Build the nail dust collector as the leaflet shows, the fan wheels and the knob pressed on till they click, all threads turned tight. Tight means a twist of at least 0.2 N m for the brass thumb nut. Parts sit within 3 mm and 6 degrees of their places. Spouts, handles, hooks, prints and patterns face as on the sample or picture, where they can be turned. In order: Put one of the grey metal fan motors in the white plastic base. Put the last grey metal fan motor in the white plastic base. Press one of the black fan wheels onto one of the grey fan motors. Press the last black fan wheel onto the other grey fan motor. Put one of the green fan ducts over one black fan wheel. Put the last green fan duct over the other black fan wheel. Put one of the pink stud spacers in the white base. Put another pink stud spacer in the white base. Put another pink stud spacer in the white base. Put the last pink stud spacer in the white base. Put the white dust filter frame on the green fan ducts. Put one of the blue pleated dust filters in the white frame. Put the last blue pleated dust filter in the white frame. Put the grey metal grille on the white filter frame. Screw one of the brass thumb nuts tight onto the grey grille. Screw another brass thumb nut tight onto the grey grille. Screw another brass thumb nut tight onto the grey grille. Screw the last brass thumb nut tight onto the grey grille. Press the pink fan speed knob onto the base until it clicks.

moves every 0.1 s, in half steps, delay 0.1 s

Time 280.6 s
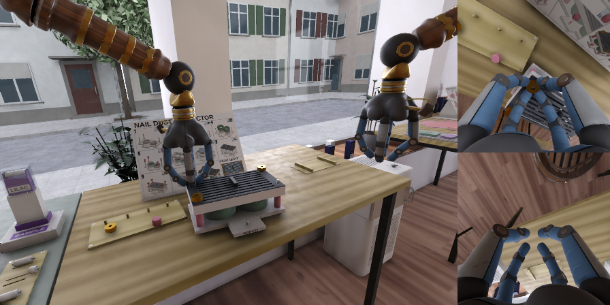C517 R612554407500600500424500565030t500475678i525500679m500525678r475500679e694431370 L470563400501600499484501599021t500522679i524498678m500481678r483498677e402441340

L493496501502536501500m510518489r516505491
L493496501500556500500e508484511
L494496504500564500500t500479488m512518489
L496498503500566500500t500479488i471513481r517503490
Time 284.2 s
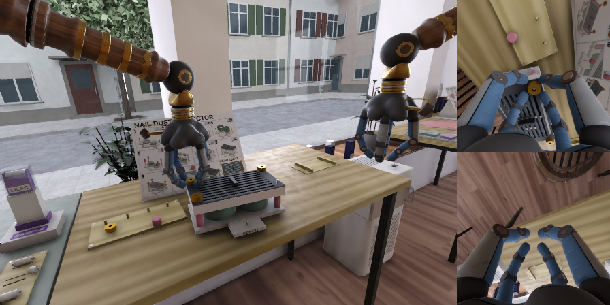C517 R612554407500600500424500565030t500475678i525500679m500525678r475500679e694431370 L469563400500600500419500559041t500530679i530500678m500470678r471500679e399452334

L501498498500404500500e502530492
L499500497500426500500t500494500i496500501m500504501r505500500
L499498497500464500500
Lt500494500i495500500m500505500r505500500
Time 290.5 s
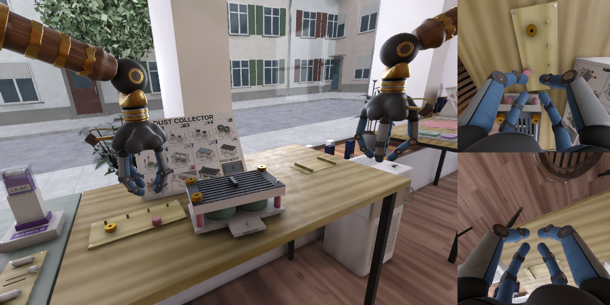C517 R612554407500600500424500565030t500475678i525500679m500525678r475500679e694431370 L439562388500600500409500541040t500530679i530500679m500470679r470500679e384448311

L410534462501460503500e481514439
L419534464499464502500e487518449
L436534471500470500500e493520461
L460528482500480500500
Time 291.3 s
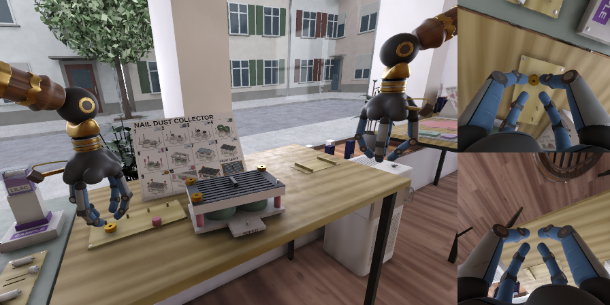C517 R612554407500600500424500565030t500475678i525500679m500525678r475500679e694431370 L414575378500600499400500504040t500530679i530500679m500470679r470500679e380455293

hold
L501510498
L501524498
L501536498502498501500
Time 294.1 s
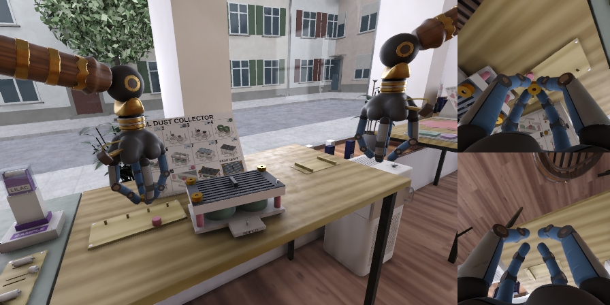C517 R612554407500600500424500565030t500475678i525500679m500525678r475500679e694431370 L444564382500600500422500438022t500522678i521500678m500480678r479500678e384462301

L587470510500436500500e531534546
L588470508500436500500e533538546
L588472508501436498500e538540545
L589478509501436498500e543542548
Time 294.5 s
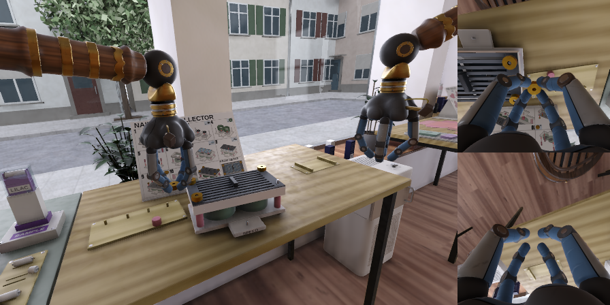C517 R612554407500600500424500565030t500475678i525500679m500525678r475500679e694431370 L463557385499600500460499408022t500522678i521500678m500480678r479500678e390469311

L589484509500436500500e548544551
L591490510500436500500e555548552
L591494510501436498500e558548549
L591494510501436498500
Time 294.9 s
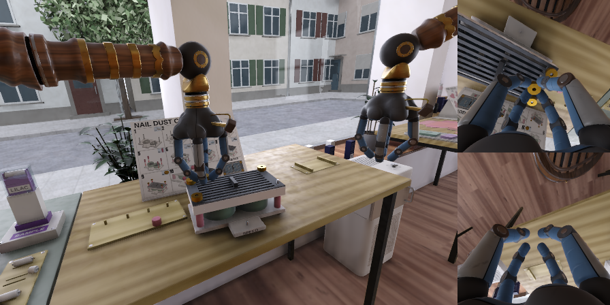C517 R612554407500600500424500565030t500475678i525500679m500525678r475500679e694431370 L483554387500600499508499400022t500522678i521500678m500480678r479500678e400479321

L591494510500436500500
L592494508502438501500
L592494508503438499500t500488494i485501492r516498491e574540544
L591494510503436499500e576538540
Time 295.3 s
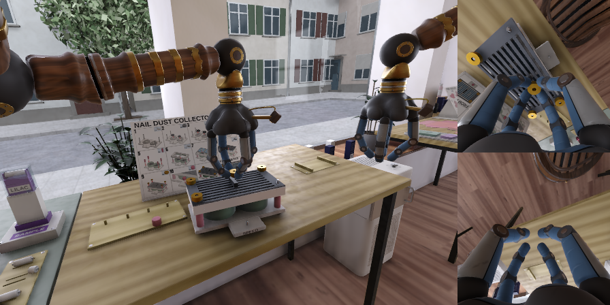C517 R612554407500600500424500565030t500475678i525500679m500525678r475500679e694431370 L504553390500600499553499415022t500522678i521500678m500480678r479500678e415490331

L591494510501436498500e578532541
L588496508500438500500e566504551
L577494507502442501500e558496545
L562494506503448499500e553508528
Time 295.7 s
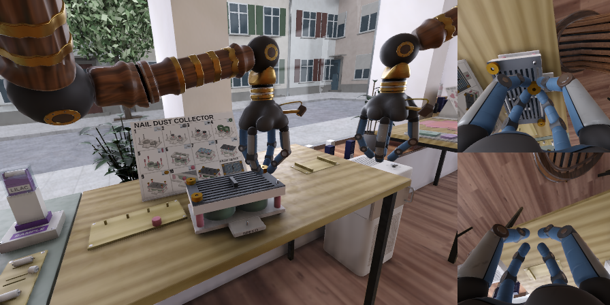C517 R612554407500600500424500565030t500475678i525500679m500525678r475500679e694431370 L523553393500600499586500449022t500522678i521500678m500480678r479500678e431495341

L542496501501468498500
L522496500503486499500
L510496498503496499500
hold
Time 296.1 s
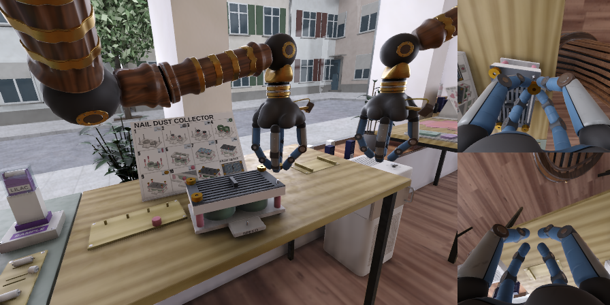C517 R612554407500600500424500565030t500475678i525500679m500525678r475500679e694431370 L532552394500600500595500469022t500522678i521500678m500480678r479500678e440497346

hold
hold
L499512497
L497526496
L497532496
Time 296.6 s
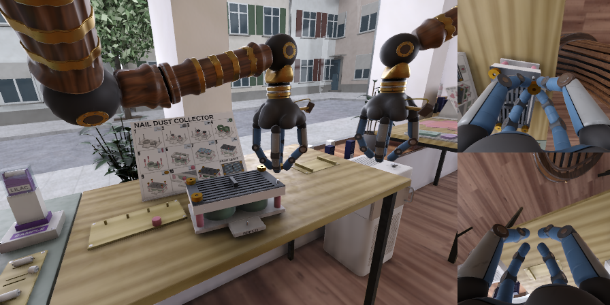C517 R612554407500600500424500565030t500475678i525500679m500525678r475500679e694431370 L532553394500600500595500468022t500522678i521500678m500480678r479500678e440497345

L498530499
L498522499
L499516497e500500500
L499512497r515498492
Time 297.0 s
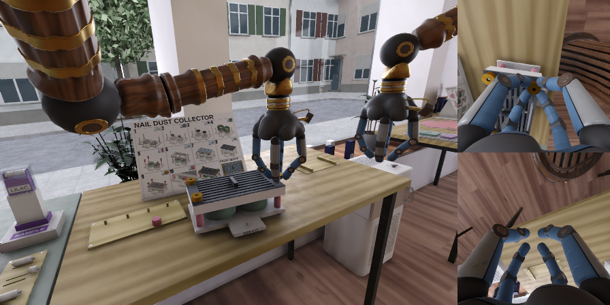C517 R612554407500600500424500565030t500475678i525500679m500525678r475500679e694431370 L531559394500600500595500468022t500522678i521500678m500480678r479500678e441500343

L499510497
hold
hold
hold
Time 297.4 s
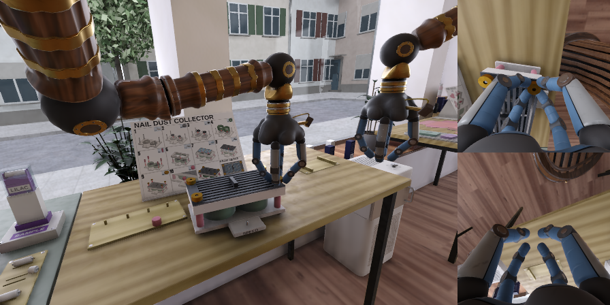C517 R612554407500600500424500565030t500475678i525500679m500525678r475500679e694431370 L532562394500600500595500468022t500522678i521500678m500480678r479500678e440500343

L499500497500544500500
L500500496500590500500i486501493m501516492e487452531
L500498496500604500500
L499498497500604500500e488444534
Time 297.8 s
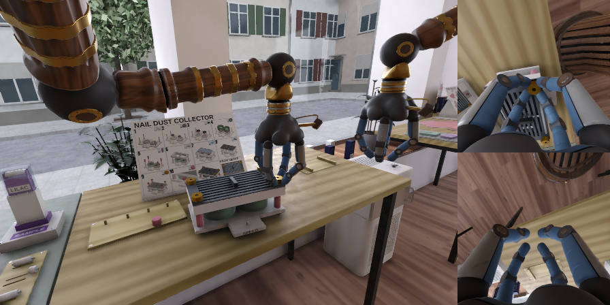C517 R612554407500600500424500565030t500475678i525500679m500525678r475500679e694431370 L532562394500600500573500432022t500521678i521499678m500480678r479500678e439496346

L499500497500602500500m501517491r514498493
L499500497500602500500e495448529
L499498497498602499500
L499500497498602499500e498452526
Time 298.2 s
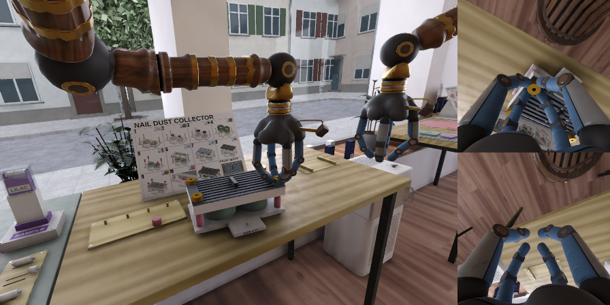C517 R612554407500600500424500565030t500475678i525500679m500525678r475500679e694431370 L532562394500600500514500401022t500521678i521499678m500480678r479499678e436484352

L497500496500602500500
L497498496500600500500e502454523
L499500497500598500500
L499500497500598500500e507458521
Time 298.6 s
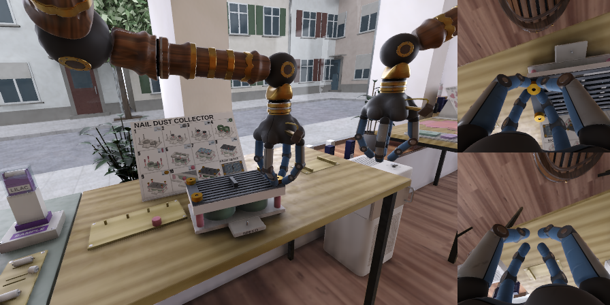C517 R612554407500600500424500565030t500475678i525500679m500525678r475500679e694431370 L532562393500600500441500420022t500521678i521499678m500479679r479499678e435474357

L499498497500598500500
L499500497500598500500e508460520
L499500497500596500500
L499500497500596500500
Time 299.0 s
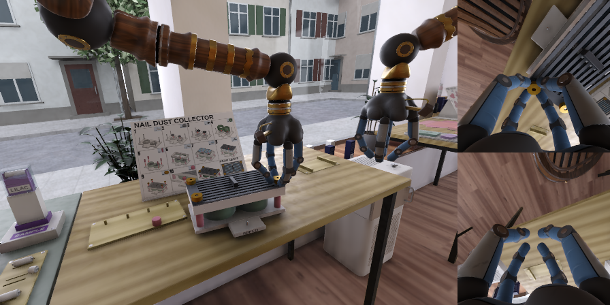C517 R612554407500600500424500565030t500475678i525500679m500525678r475500679e694431370 L532562393500600500400500490022t500521678i521499678m500479679r479499678e436465361

L499500497500598500500e510462516
L498500499500598500500
L499500497500598500500
L499500497502598501500e512470512
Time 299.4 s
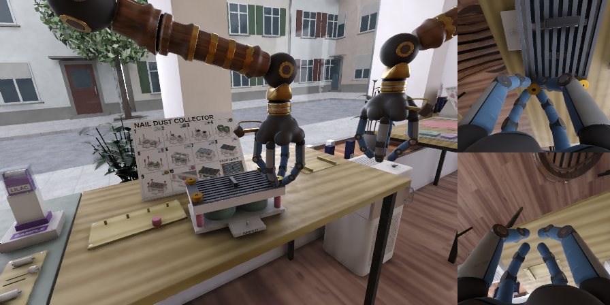C517 R612554407500600500424500565030t500475678i525500679m500525678r475500679e694431370 L532562393500600500415500552022t500521678i521499678m500479679r479499678e438457364

L499500497502598501500
L499500497500598500500e514472512
L498500499500598500500
L499500497500598500500e511472510
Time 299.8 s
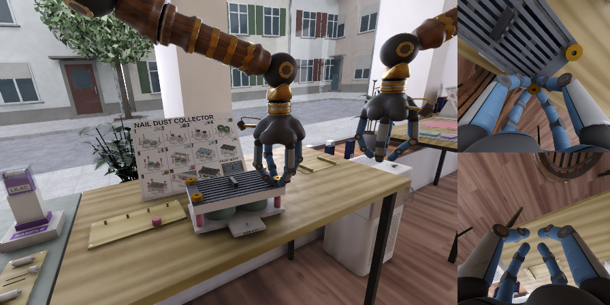C517 R612554407500600500424500565030t500475678i525500679m500525678r475500679e694431370 L532562393500600500482500598022t500521678i521499678m500479679r479499678e440450367

L499498497500596500500
L499500497500596500500t500492496i491501496m500512494r509498496e512478508
L499500497500596500500t500498499i497500499m500504499r503500499
L499500497500594500500t500501500i501500500m500499500r499500500e514482507
